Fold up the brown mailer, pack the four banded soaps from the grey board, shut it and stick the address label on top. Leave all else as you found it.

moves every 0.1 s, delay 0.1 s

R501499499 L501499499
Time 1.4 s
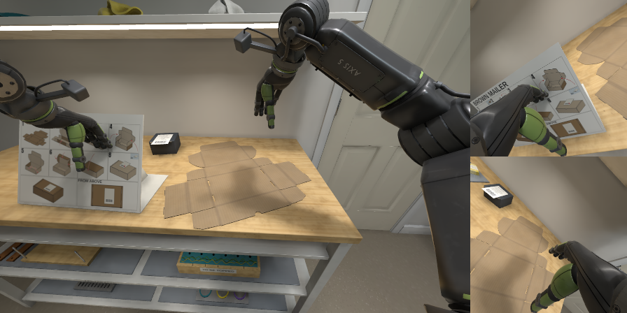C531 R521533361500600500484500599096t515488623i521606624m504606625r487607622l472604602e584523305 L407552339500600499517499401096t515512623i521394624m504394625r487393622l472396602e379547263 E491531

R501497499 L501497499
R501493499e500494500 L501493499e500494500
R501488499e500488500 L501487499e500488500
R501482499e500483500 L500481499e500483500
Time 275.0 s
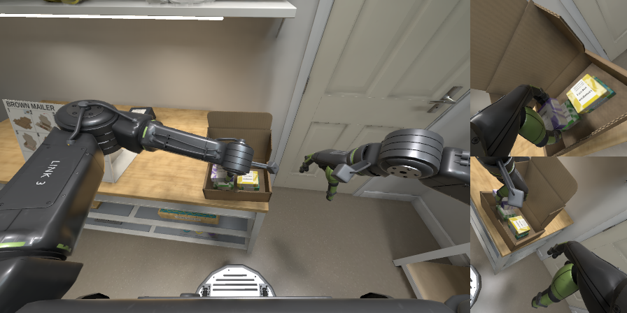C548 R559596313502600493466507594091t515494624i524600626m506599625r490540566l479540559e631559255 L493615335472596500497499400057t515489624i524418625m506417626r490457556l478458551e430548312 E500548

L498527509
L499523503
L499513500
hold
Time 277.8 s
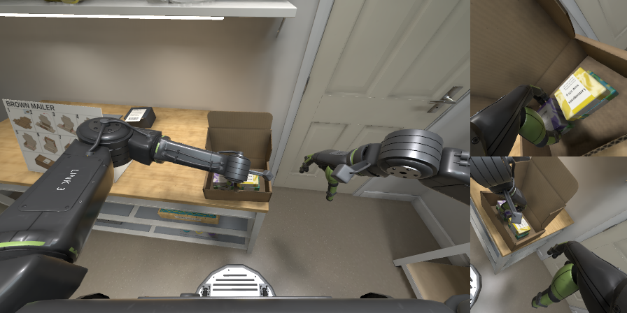C548 R559596313502600493466507594091t515494624i524600626m506599625r490540566l479540559e632559254 L492628338472596501496500400057t515489624i524418625m506418625r490457556l478458551e432557312 E500548

Lt501502500i500498500m500498500
Lt501504500i500496500m500496500
Lt500508500i500491500m500491500r500501502l500501501
Lt500510500i500490500m500490500r500503503l500501503
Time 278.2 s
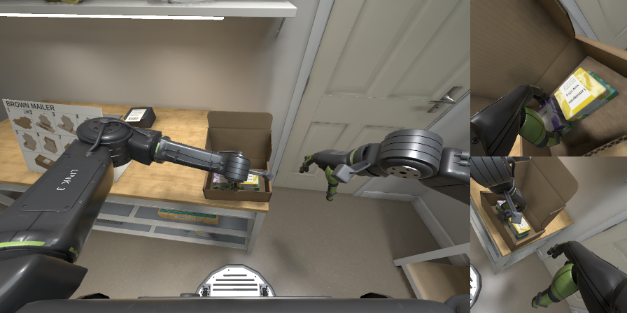C548 R559596313502600493466507594091t515494624i524600626m506599625r490540566l479540559e632559254 L492629338472596501496500400064t516493624i524415625m506414625r490457556l478458551e432557312 E500548

Lt500506500m500493500r500502506l501502506
Lt500502500i500498500r500501504l500500504
Lr500500503l500500502
Lr500500502l500500502
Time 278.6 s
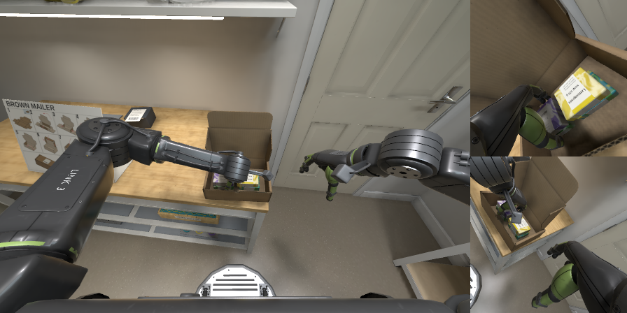C548 R559596313502600493466507594091t515494624i524600626m506599625r490540566l479540559e632559254 L492628338472596501496500400080t515501624i524406625m506406625r490460562l478460556e431557312 E500548

L499497499r500500502
L499495499r500500502
L499488499r500500502l501500502
L498477499r500500502
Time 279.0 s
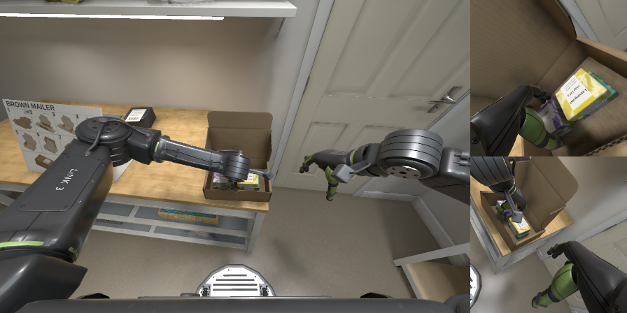C548 R559596313502600493466507594091t515494624i524600626m506599625r490540566l479540559e632559254 L492627338472596501496500400080t515500624i524406625m506406625r490460564l478460558e431557312 E500548

L499475499
L499485499r500500501l500501501
hold
hold
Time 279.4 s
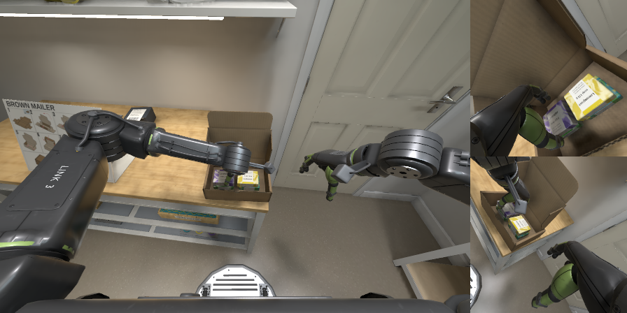C548 R559596313502600493466507594091t515494624i524600626m506599625r490540566l479540559e632559255 L492620338472596501496500400080t515500624i524406625m506406625r490460566l479461559e430553312 E500548

hold
hold
hold
L500499498
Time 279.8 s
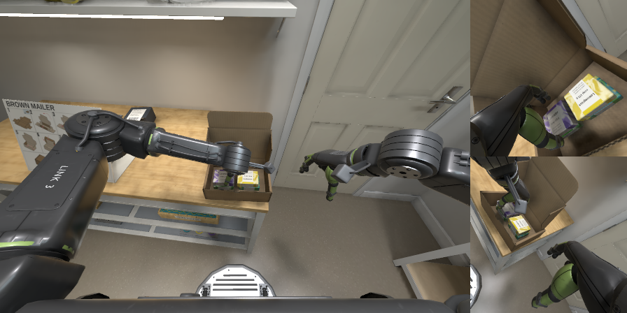C548 R559596313502600493466507594091t515494624i524600626m506599625r490540566l479540559e632559254 L492620338472596501496500400080t515500624i524406625m506406625r490460566l478461560e430553312 E500548

hold
hold
hold
R490490514503502500500t500510500i500490500m500489500 L497484492500500496500t500489500i500510500m501510500
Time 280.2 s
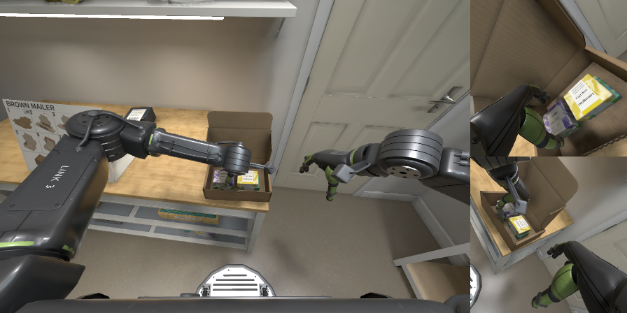C548 R559596313502600493466507594091t515494624i524600626m506599625r490540566l479540559e632559254 L492620338472596501496500400080t515500624i524406625m506406625r490460566l478461560e430553312 E500548

R481481528505503501500t500512500i500489500m500487500 L495471484500501491500t500488500i500512500m501512500
R476477526506504501500t500511499i500490499m500488500 L492470477500500486500t500489500i500511500m500512500
R477478516506504501500t500510499i500490499m500490500 L492477473500499483500t500490500i500512500m500512500
R477477509507504501500t500505500i500495500m500495500 L493482474500498482500t500490500i500512500m500512500
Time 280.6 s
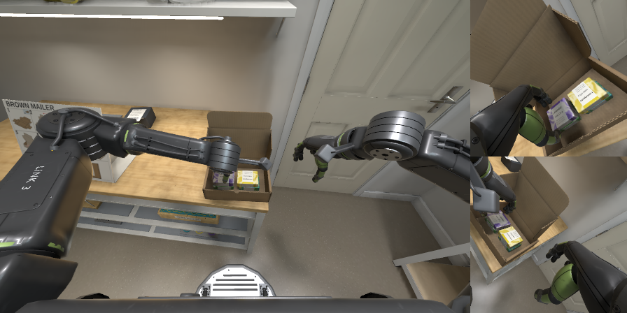C549 R551589322500600500470501595066t515506624i523587625m506586625r490540566l479540559e626563267 L491610331487599501496500400055t515488625i524419626m506419626r490460566l478461560e422550309 E500548

R478477506507504501500t500506500i500494500m500496500 L495485479501497482500t500491500i500512500m500512500e472500487
R479478505506504501500t500509500i500496500m500497500r500500499 L497487487502494483500t500490500i500513500m500513500e476500489
R479479505506504502500t500502500i500498500m500498500r500500499 L497488493502493483500t500490500i500511500m500512500
R478479506506504502500t500509499i500495500m500494499l500500499 L497489497502492483500t500489500i500506500m500506500
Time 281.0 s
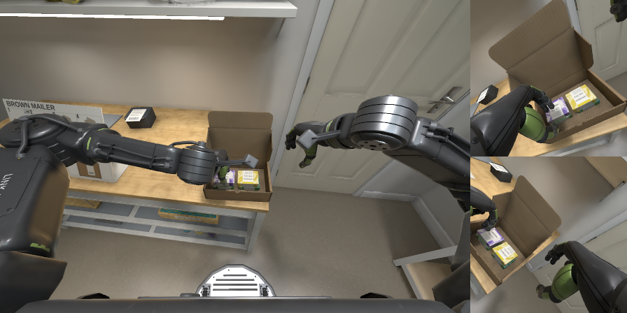C548 R543580326499600509476491597050t515515624i523580625m506580625r490540566l479540559e620563280 L491604324514599504503504400027t515476625i524435626m506435626r490460566l478461560e410551305 E500548

R477478507506504501500t500498500i500501500m501500500r500500501l500499500 L497489498502491483500t500497499i499503499m500503499
R477477509506504501500i500501500 L497489502503491483500t501486495i499509497m499509496r500500498l501500498
R478478511506504501500 L497489507503492483500t500497499i500502499m500502499r501500500l501500500
R479480513507504501500m500501500 L498490510503492483500t501486496i499506498m500506498r500500498l500500499
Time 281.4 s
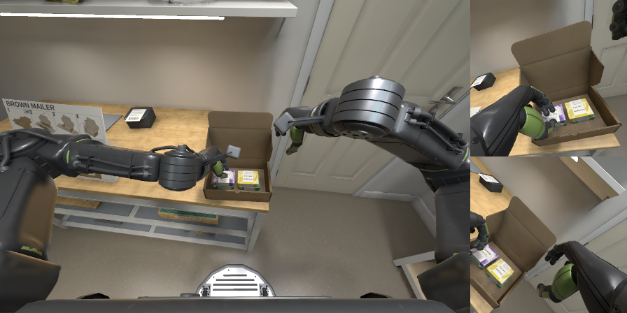C548 R533570330497598518482482597050t515515624i523580625m507579625r490540567l478539559e610561291 L491599325537592511517505402006t516464622i523444624m506444623r490460565l479461559e402555300 E500548

R479481515507504501500r500500499e480482518 L498490512503492483500t502480492i498509497m500508496r500500497l500500498e486508488
R479483517506504501500e484476514 L498490512503492483500t499503503i501497502m500497502r499500501l500500501
R480484519506503501500 L499490512503491483500t500504502i500498501m500497501r500500501l500500501
R481486521506503501500 L500491510504491483500t499510504i501495502m500493503r500500502
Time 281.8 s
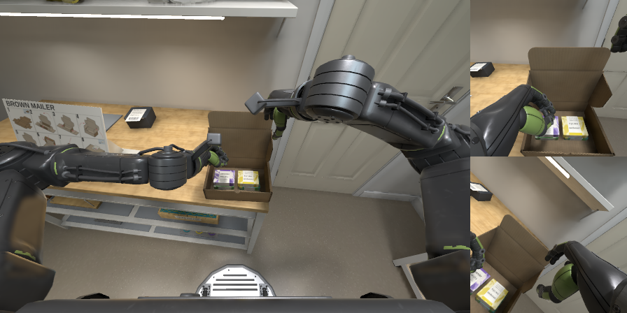C548 R524563338497596527488473596051t515514624i523580625m507580625r490540566l478539559e601553299 L491595330557579520530503405000t516458622i523444625m506445624r490460565l479461559e396559294 E500548

R481488522506503501500 L501493509504490484500r500500501
R481489523506503501500 L503494508505489486500
R482489523506503501500 L506496506507488487500
R484491524506502500500 L508498502508487488500
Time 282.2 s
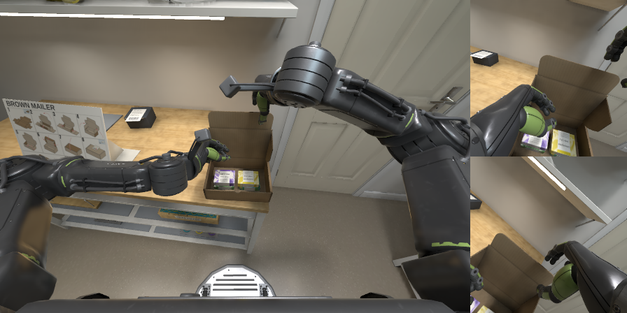C548 R516558348497594534493465594051t515514624i523580625m507580625r490540566l478539559e592550305 L492592335569563535545502410010t515465625i524441626m506440625r490460566l478461559e395567292 E500548

R485492525505502500500 L510500498508486489500
R487494527504502501500 L511500494508485490500e529534508
R489496528503501501500 L510500492508485490500e532544501
R493500526503501500500 L510500497508486490500e532548494
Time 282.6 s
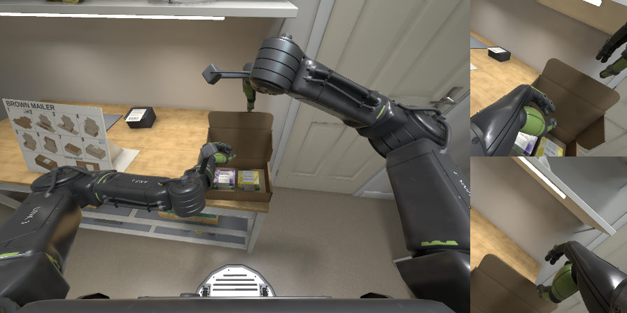C549 R509555360498591540496460591051t515514624i523580625m507580625r490540566l478539559e584549308 L496591335568546556562503422010t515466625i524441626m506440625r490460566l478461559e404579295 E500548

R495505523 L509500505508486490500e532544490
R497510520 L508499513507487491500e529534491
R498513516 L508498519506490492500e524525492
R499519509 L507496524504494495500e518519492
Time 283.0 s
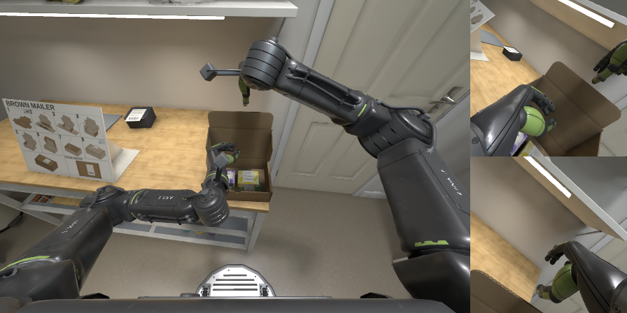C548 R507558370499591542496458591051t515514624i523580625m507580625r490540566l478539559e580550310 L500591339561530573576501436010t515466625i524441626m506440625r490460566l478461559e418597292 E500548

R499521504 L504495526502497498500e514515492
R500514500e501513499 L502496517501498499500e508508496
Le503503499
hold
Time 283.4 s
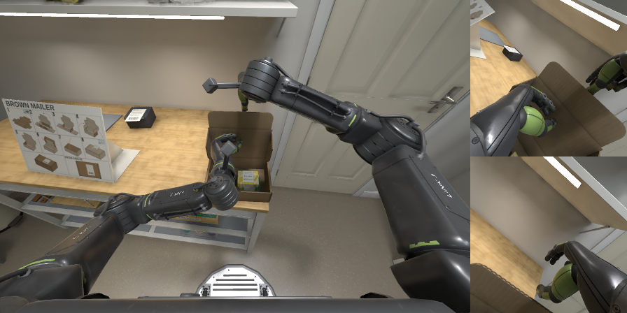C549 R507566372499591542496458591051t515514624i523580625m507580625r490540566l478539559e580555309 L501589348559526577580500439010t515466625i524441626m506440625r490460566l478461559e424603289 E500548

hold
hold
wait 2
R499499499
hold
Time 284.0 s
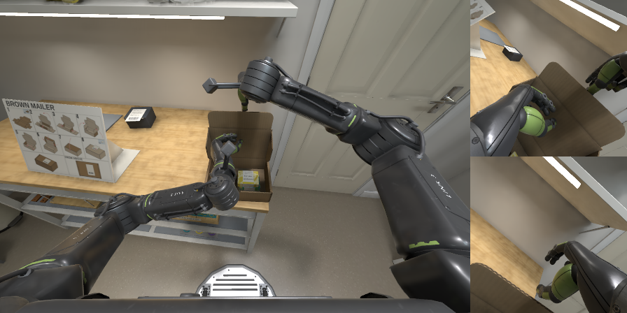C549 R506565372499591542496458591051t515514624i523580625m507580625r490540566l478539559e580555309 L501589348559526577579500439010t515466625i524441626m506440625r490460566l478461559e424603289 E500548

hold
hold
R500499487
R499500475
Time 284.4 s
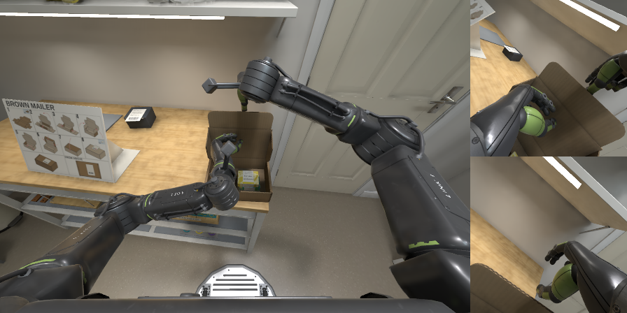C549 R506565372499591542496458591051t515514624i523580625m507580625r490540566l478539559e580555310 L501589348559526577580500439010t515466625i524441626m506440625r490460566l478461559e424603289 E500548

R499500470
R499501470499500500500t500499500
R498504473495500500500 Li500499500
R498507477490500500500
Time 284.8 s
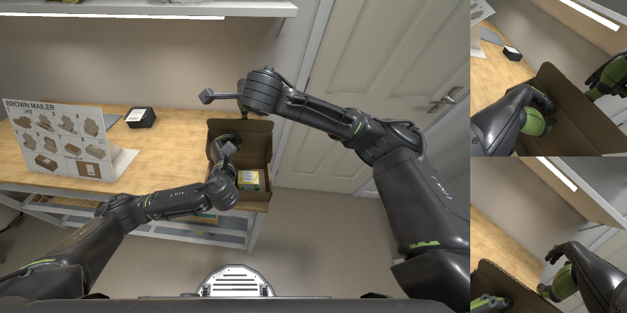C548 R506566360498591541496458591049t515516624i523580625m507580625r490540566l478539559e581556309 L501589348559526577579500439009t515466625i523444625m506440625r490460566l478461559e424603289 E500548

R498511481485500499500t500496500 Li501494501
R498515483482500499500t501494500e494499502 Li502492502
R498516486483500499500 Li502490503
R498516490485500499500t501491501 Li502489503
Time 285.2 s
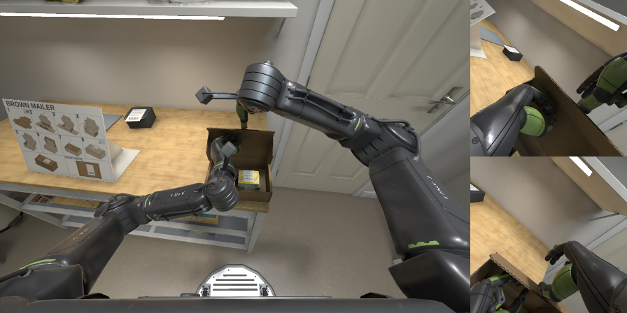C548 R505571352499598521496479598045t515520623i523580625m507580625r490540566l478539559e579557310 L501590348559526577579500439008t515466625i523447623m506440625r490460566l478461559e424604289 E500548

R498516493486499499500t501487501 Li502488503
R499516495487499500500t501485501e499501500 L499498502i503487504
R499512496492500500500t501483501 Li503486504
Rt501483501 Li503485504
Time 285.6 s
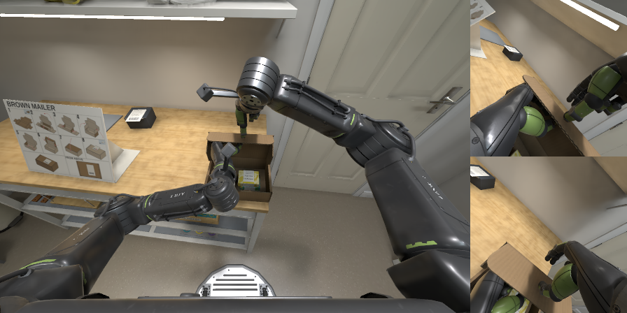C548 R505577350499600503496497600045t515520623i523580625m507580625r490540566l478539559e577558310 L502590348559526576579500439008t515466625i523446624m506440625r490460566l478461559e424604289 E500548

Rt501482501 Li503484504
Rt501481501
Rt501481500 L498499502i503483504
R499509497499499499500t501481500 L496505496i503482504e499510493
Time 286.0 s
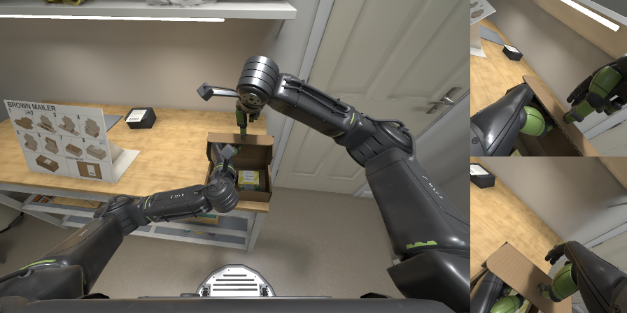C548 R505577350499600502496498600049t515516624i523580625m507580625r490540566l478539559e577558311 L502591348559525577579499439008t515466625i523445624m506440625r490460566l478461559e424604289 E500548

R499511497498499499500 L493512489i503481504e497518484
R499511498496500499500 L491516486i503482504e494516482
R499509501496500500500 L491518483500500500500
R500509503496500500500t500497500 L492525474502504498500i501493501
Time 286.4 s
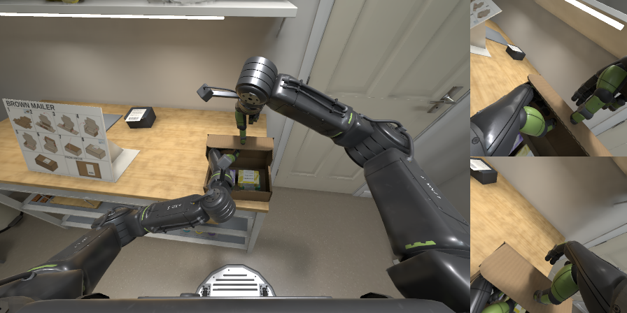C548 R505580349500600497496503600064t516501624i523580625m507580625r490540566l478539559e577558310 L499595343559525577579500439016t515466625i526430628m506440625r490460566l478461559e422609283 E500548

R500510503496500500500t500504500 L491530466504509496500i499505499e468514457
R500511503497500500500t499509501 L480524469504513497500i498513498e453506448
R500512505498500499500t499513501 L467513476502516498500i498512498e441489450
R501512508498500499500t499514501 L456503485500518500500i498508498e431468454
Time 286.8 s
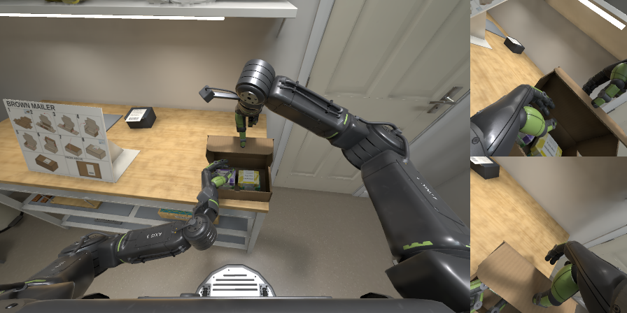C548 R505583350500600491496509600067t516499624i523580625m507580625r490540566l478539559e576560311 L493606330570520568570499428014t515466625i525435627m506440625r490460566l478461559e409613267 E500548

R501513511496500500500t499516500 L451497491499519502500e432451456
R501513513495500500500t500515500 L454493494498519504500e441441463
R501514511495500500500t501513499 L461493496497518506500e454440473
R501513497496500500500t502511500 L471492499497517508500e467445485
